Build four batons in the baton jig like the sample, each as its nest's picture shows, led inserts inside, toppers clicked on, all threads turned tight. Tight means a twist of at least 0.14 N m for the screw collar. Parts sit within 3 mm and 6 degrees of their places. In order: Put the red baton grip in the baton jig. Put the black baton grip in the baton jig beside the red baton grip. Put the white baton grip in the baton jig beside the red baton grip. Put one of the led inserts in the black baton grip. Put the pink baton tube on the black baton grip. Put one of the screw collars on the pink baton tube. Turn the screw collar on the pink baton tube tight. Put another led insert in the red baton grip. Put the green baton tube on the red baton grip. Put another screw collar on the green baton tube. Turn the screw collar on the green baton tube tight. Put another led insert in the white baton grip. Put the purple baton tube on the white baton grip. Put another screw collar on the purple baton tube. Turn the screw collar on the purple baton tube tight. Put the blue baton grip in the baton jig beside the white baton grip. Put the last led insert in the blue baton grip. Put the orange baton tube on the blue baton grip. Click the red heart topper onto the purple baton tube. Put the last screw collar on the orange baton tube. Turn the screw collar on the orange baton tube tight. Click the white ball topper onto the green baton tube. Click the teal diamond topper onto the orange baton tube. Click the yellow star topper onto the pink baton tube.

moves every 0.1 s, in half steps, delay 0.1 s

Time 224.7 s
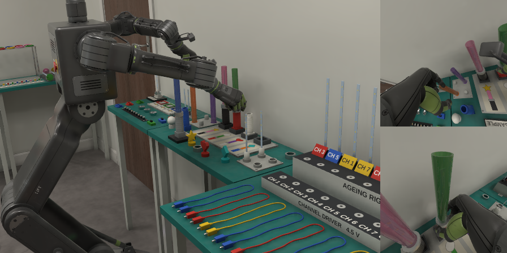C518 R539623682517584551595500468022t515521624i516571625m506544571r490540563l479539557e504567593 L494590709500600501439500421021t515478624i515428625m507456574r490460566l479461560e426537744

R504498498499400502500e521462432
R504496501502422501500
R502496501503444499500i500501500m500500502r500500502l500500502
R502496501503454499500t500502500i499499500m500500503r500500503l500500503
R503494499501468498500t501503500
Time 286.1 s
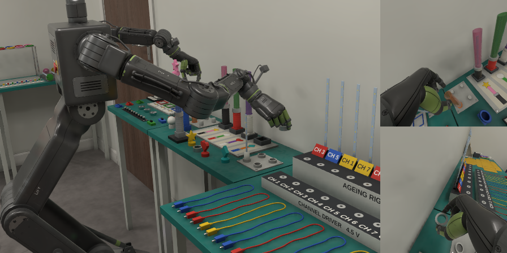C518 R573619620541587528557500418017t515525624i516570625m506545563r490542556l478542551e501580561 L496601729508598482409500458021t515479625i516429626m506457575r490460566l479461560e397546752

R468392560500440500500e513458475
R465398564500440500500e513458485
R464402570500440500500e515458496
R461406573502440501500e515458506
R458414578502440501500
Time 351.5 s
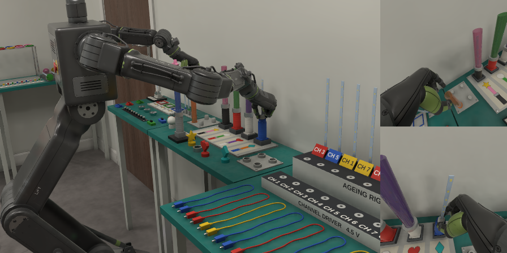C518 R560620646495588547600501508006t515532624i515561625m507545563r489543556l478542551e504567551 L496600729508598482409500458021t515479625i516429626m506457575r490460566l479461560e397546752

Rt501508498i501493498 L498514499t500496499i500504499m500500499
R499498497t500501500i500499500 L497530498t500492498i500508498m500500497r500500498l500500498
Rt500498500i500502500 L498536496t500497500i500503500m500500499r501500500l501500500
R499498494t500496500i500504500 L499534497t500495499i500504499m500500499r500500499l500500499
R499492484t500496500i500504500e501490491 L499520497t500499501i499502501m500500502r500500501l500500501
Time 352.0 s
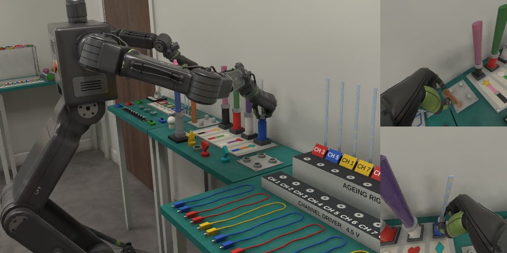C518 R560620646495588547600501508008t515530624i515562625m507545563r489543556l478542551e504567551 L496606729508598482409500458013t515473623i516434625m506457573r490460565l479461559e397548752

R499484473t500500499i499500500m500500501e501482481 L498506499t500498501
R494476457496498499500t501500500i499500500m500499505r500499502l500500503 Lt500502500i500498500
R479478449491494499500m500499507r500498506l501498505 Lt501497499i501503499m500500499l500500499
R446492455484488499500i500501500m500499504r500499504l501497506 Lt501489497i502510497m500500497r500500497l501500497
R413508464478482497500m500498504r500498506l501498504 Li501511498
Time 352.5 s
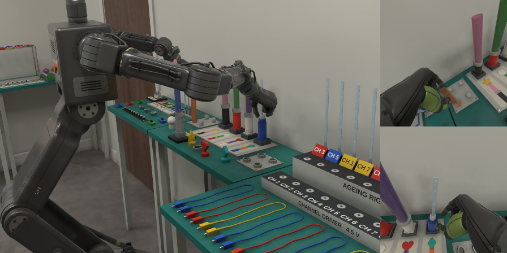C518 R558616637495590544600501510012t515528624i515565625m507544567r490542558l478541554e503563544 L496609729508598482409500458012t515472624i516435625m506457574r490460566l478461559e397549752

R389520474472480495500m500499504r500499505l500500502 L498498499m500500497r500500497l501499497
R376528482470478494500r500498503l500500502e493500485 Lm500500497r500500497l501499497
R373534487470478494500r500500502e498504499 Lm500500497
R374534488471478492500m499501502e500512510 Lm500500497r500500497l500500498
R380534490472480491500l501500501e504520519
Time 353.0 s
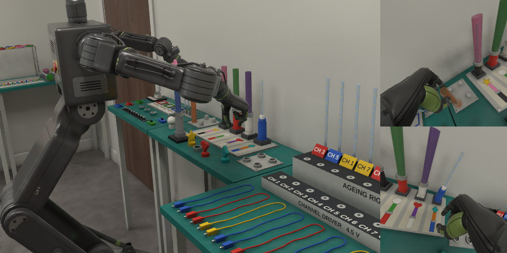C518 R532621630493597523597501526012t515528624i515566625m507542572r490540565l478539558e501563537 L496609729508598482409500458010t515471624i515437625m506457570r490460561l479460555e397549752

R396528491477482491500 Lm500500497r500499497l500500498
R424520494482486495500
R453510494490492498500m500500501 Lm500500497l500499499
R476506496 Lr500499498l500499499
hold
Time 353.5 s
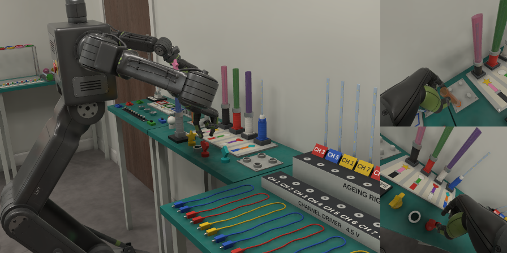C518 R505629627499600500591501541012t515528624i515566625m506543574r490540566l479539560e501568542 L496609729508598482409500458010t515471624i515437625m506456565r490459557l479460552e398549752

R499498497498500499500 Lm500499498r499499499l500499499
hold
R500498500
L498496499
L498484499
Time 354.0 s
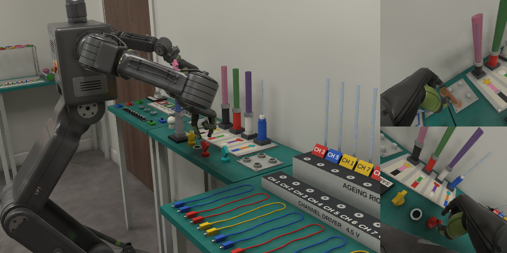C518 R504630626499600499591501541012t515528624i515566625m506543574r490540566l479539560e501568542 L496609729508598482409500458010t515471624i515437625m506455562r490458556l478458551e398549751

L499466497
L501448496
L505434486
L519428459
L534424426
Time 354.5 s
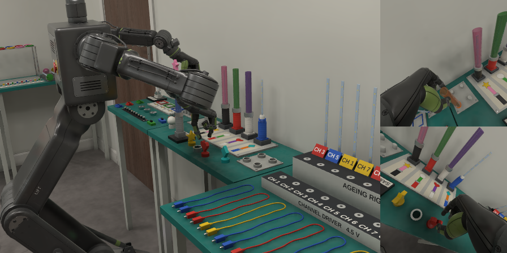C518 R504630627499600499591501541012t515528624i515566625m506543574r490540566l479539560e501568542 L496599728508598482409500458010t515471624i515437625m506455562r490458556l478458551e397547752

L544426402e582468484
R499498497 L549428391
L551430392
L552432397
L553434403
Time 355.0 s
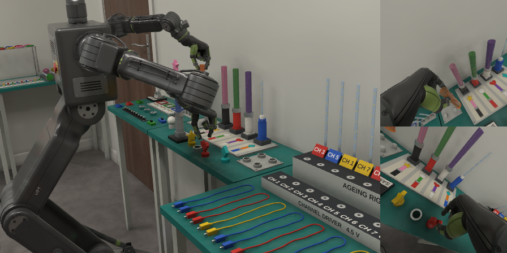C518 R505630626499600499591501541012t515528624i515566625m506543574r490540566l479539560e501568542 L509580704508598482409500458010t515471624i515437625m506455562r490458556l478458551e419539746

L556434405e594458439
L557436403e587454431
L560436403e584458422
L562438404e577462414
L562438407e569462407
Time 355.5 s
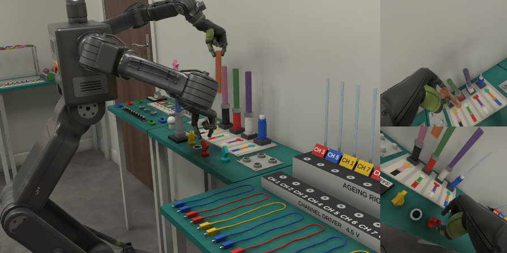C518 R504630626499600499591501541012t515528624i515566625m506543574r490540566l479539560e501568542 L525563677508598482409499458010t515471624i515437625m506455562r490458556l478458551e444528729

L566442409e562468400
L569444414e556472391
L575454428e548480389
L576462446e539486388
L573472465
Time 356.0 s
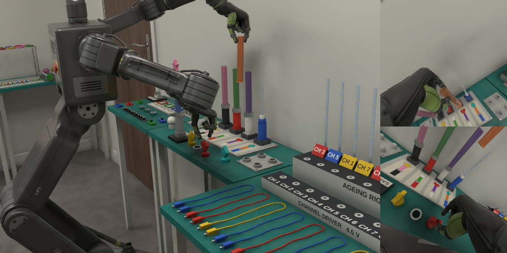C518 R505630626499600499591501541012t515528624i515566625m506543574r490540566l479539560e501568542 L544548653507598482409499458010t515471624i515437625m506455562r490458556l478458551e461519701

L563482480
L545490492
L526494501
L511496505499500497500t499491498r500499500
hold
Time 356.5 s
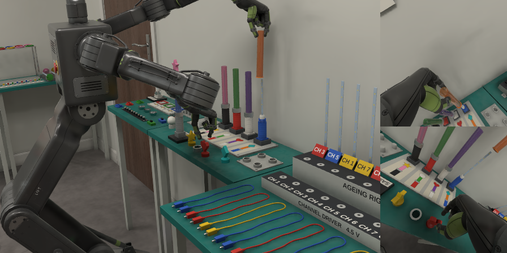C518 R505630626499600499591501541012t515528624i515566625m506543574r490540566l479539560e501568543 L559544647507598482409499458010t515471624i515437625m506455562r490458556l478458551e466519677

hold
hold
hold
hold
L495498504t502491498
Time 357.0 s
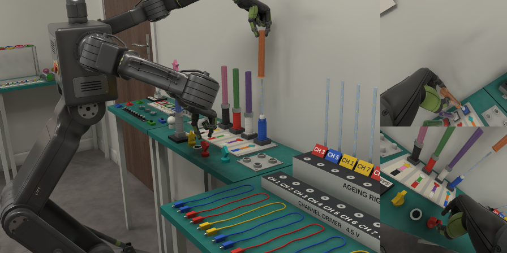C518 R505630626499600499591501541012t515528624i515566625m506543574r490540566l479539560e501568543 L560544647508598481409500458010t514471624i515437625m506455562r490457556l478458551e466519677

L494498505
hold
hold
hold
L494510501499500497500
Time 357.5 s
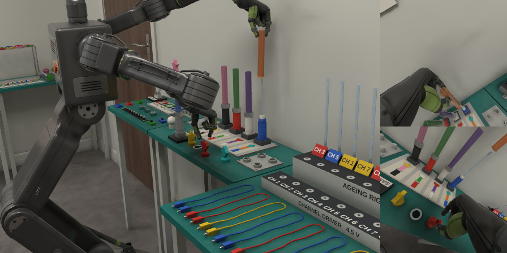C518 R505630626499600499591501541012t515528624i515566625m506543574r490540566l479539560e501568543 L560544648508598482409500458010t515471624i515437625m506455562r490457556l478458551e466519678

L492524502499500494500
L493542503
L495554504
L496572502
L496584499e507542522
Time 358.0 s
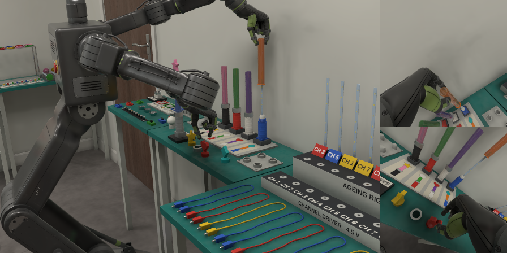C518 R505630626499600499591501541012t515528624i515566625m506543574r490540566l479539560e501568543 L559551648511598481409502458010t515471624i515437625m506455562r490457556l478458551e466524685

L497590501e505540518
L497586501
L496566502
L496544502
L496520502
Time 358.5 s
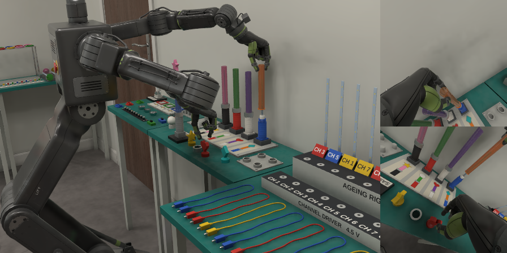C518 R505630626499600499591501541012t515528624i515566625m506543574r490540566l479539560e501568542 L559574648510598481409502458010t515471624i515437625m506455562r490457556l478458551e468534690

hold
hold
hold
hold
L497496501
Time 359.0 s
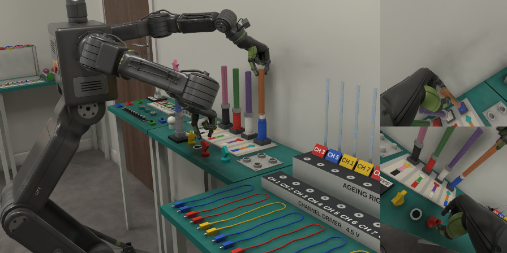C518 R505630626499600499591501541012t515528624i515566625m506543574r490540566l479539560e501568542 L559578648511598481409502458010t515471624i515437625m506455562r490457556l478458551e468536691

hold
L497496501
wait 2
L497498501
L500502500
L500506500
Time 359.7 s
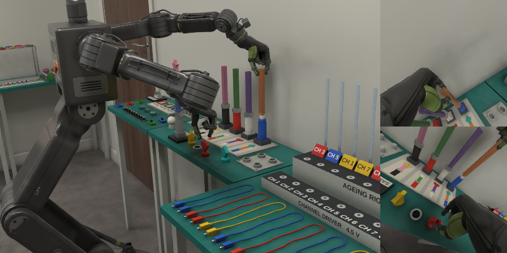C518 R505630626499600499591501541012t515528624i515566625m506543574r490540566l479539560e501568542 L560578648511598481409502458010t515471624i515437625m506455562r490457556l478458551e468536690

L497508501
L496508502
L496506502
L497506501
L497508501
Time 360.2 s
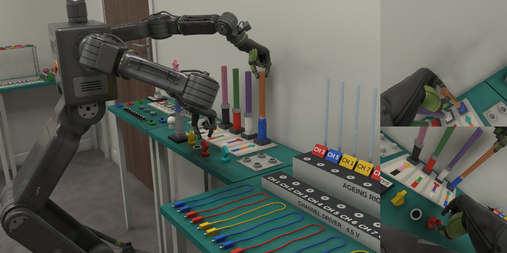C518 R505630626499600499591501541012t515528624i515566625m506543574r490540566l479539560e501568542 L560581648511598481409502458010t515471624i515437625m506455562r490457556l478458551e468537690

L497508501
L496506502
L496504502
hold
hold
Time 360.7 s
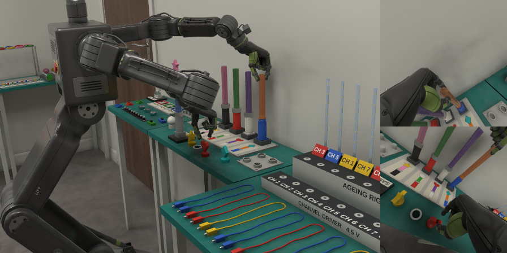C518 R505630626499600499591501541012t515528624i515566625m506543574r490540566l479539560e501568542 L560583648511598481409502458010t515471624i515437625m506455562r490457556l478458551e468539690

hold
R497506501t500502499i500497499 Lt501496499i501505498
R498516503t500508498i501492498m500500498r500500499l500500499 L498496503t501500500i500501500
R498528503t500502500i500497500m500501500r501500500l500499500 Lt500502500i500498500
R497534501t500506499i501494499m500500498r500500499l500500499 L496494502t500504500i500496500
R497530501t501511497i502489497m500500497r500500497l501500497e499508502 L496482502t499504500i500496500
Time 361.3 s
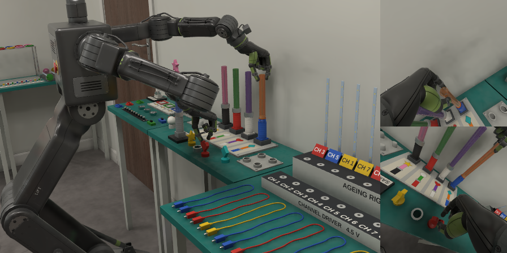C518 R505633627499600500591501541005t515533623i516561624m506543573r490540565l478539559e501570543 L560583648511598481409502458012t515472624i515436626m506455562r490457556l478458551e468539690

R497518501503500499500t500499500i500501500m500500501r500500501l501500500 L494464501t500501500i500498500m500500501r500500501l500500501
R497508501t500502500i500498500m500500501r500500501 L487444505502498501500t500512500i500487500m500501506r500501502l500501504
R496508499t501508498i501492498m500500498r500501498l500501499 L475428512502496501500t500511500m500501508r500502506l500501503e491456513
Rt501513496i502487495r500500497l500500497 L447420527502492501500m500501507r500501504l501502505e480446542
R497500501m500500497r500500497l501500497 L419420546503488502500m500500506l500500503e465444571
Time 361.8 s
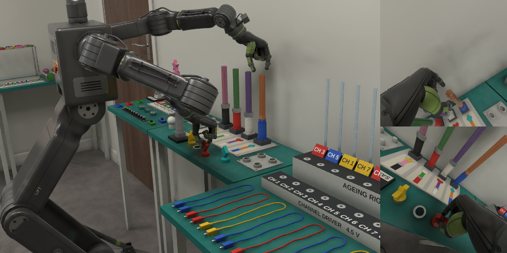C518 R504638626499600501591501541001t515535623i516558624m506543572r490540564l479539558e500572543 L558572649511598482410502457029t515483624i515423626m506457568r490458559l478459554e467532692

Rt501513496i502487496m500500497r500500497l501500498 L400430560505488503500r500502503l500500503
Rm500500497l500501498 L394446568505488503500r500502503
Rm500500497r500500497l500500498 L393466574504488505500r500501503
Rm500500497l500500498 L390478577504490505500l501500501
Rm500500497r500501497l500501498 L391494580504490505500r500499502e429490585
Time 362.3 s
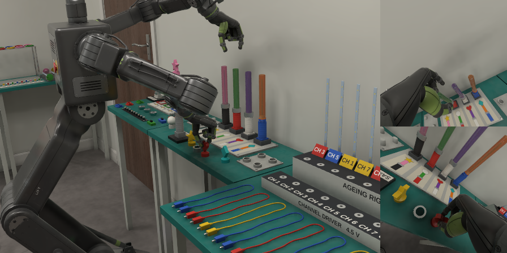C518 R504638627499600501591500541000t515536623i517557625m506543567r490540560l479540554e500572543 L535557663511598487415503448033t515486624i515420625m506457574r490461564l478460558e454521714

L391506583504488505500e424498581
Rm500501498l500501499 L394520582504488505500l500501501e421506575
Rr499501499l500501499 L399530583504488505500
L401544582504488505500
L406556579504488505500
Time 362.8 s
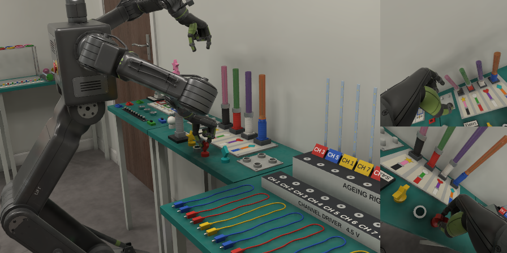C518 R504638627499600501591500541000t515535623i517557625m506544563r490541557l478541552e500572543 L507558684510599491421502439034t515486624i515420625m506457574r490460566l478461559e433521736

Rt502513496r500501499 L413568576503488507500
L419578571503488507500
L427590564504488505500e420544532
L436600558504488505500
L447608548504488505500
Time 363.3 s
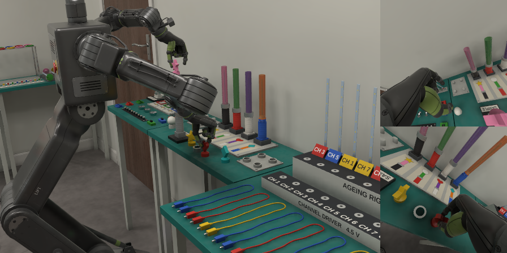C518 R504638627499600501591500541000t515535623i517557625m506545563r490543556l478542551e500572543 L481579707506600495429501430034t515486624i515420625m506457574r490460566l478461559e409533749

L457616538504488505500
L469622527504488505500e489544502
L480624518504488505500
L493614507505488503500
L498596499503490502500
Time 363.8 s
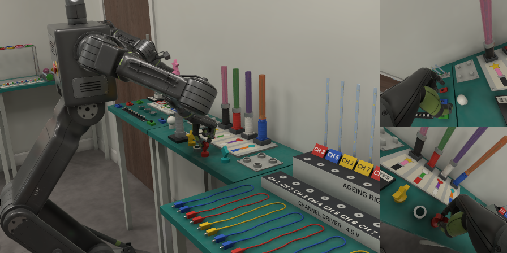C518 R504638627499600501591500541000t515535623i517557625m506545563r490543556l478542551e500572543 L471611717502600499437500422034t515486624i515420625m506457574r490460566l478461559e401547751

L502574494502492501500
L502552494502496501500e530522489
Rt503514495i501488495 L501526496502498501500
hold
hold
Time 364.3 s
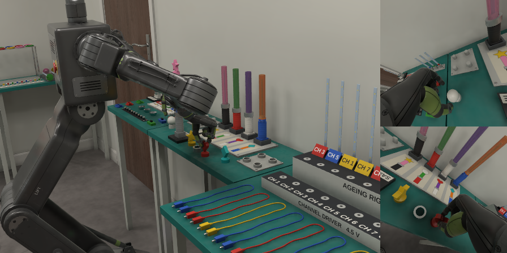C518 R504638627499600501591501541000t515535623i516557625m506545563r490543556l478542551e500572543 L471630717500600501442501418034t515486624i515420625m506457574r490460566l478461559e409555749

hold
hold
L501496498
L502498497
L502498497
